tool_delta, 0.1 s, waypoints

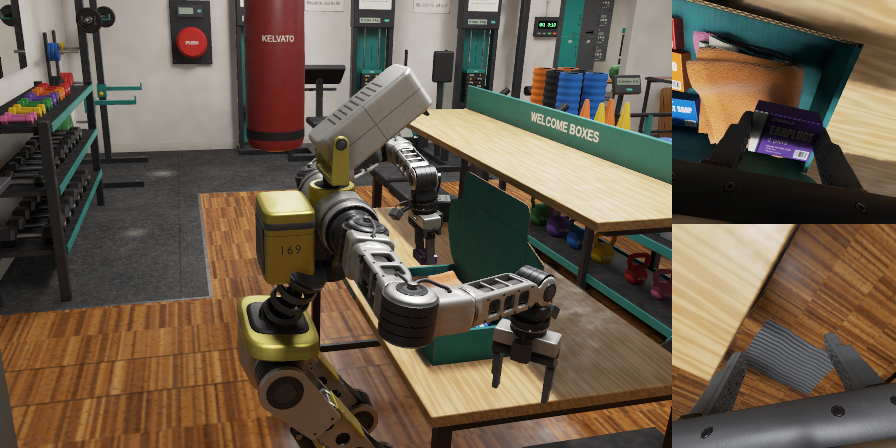R 357 670 1013, 0 100 0, 86 0 -52, 80. L 242 609 1519, 8 100 3, -24 -1 97, 59. Base. Camera 750, 1 33 94, 100 -2 0

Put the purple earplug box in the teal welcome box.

R500500500500500500500 L510422498501501498498 B500500500
